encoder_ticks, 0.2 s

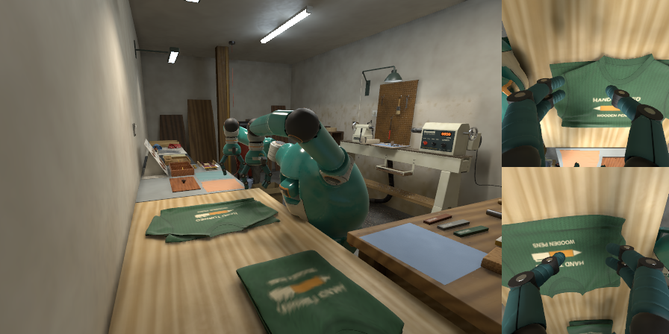R joints 121 86 -64 130 -62 97 78, 361 -209 186, 0 0 -100, -100 4 0, 60, tips 0 -39 146, 12 38 147, -12 38 147. L joints 144 60 -84 124 -59 83 90, 344 61 189, 1 -1 -100, 100 -4 1, 60, tips 0 39 146, 12 -38 147, -12 -38 147. Torso joints 386. Base. Camera 712 940 474, -36 -91 -21, -93 37 0
3430,3027,1319,3531,1343,3153,2933,60,0,-39,146,12,38,147,-12,38,147,3682,2735,1097,3464,1378,2988,3074,60,0,39,146,12,-38,147,-12,-38,147,386,0,0,2048

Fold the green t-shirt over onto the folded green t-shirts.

3435,3029,1329,3551,1351,3157,2925,61,0,-39,146,12,39,147,-12,38,147,3684,2754,1095,3467,1382,2995,3084,61,0,40,146,12,-38,147,-12,-39,147,386,0,0,2048
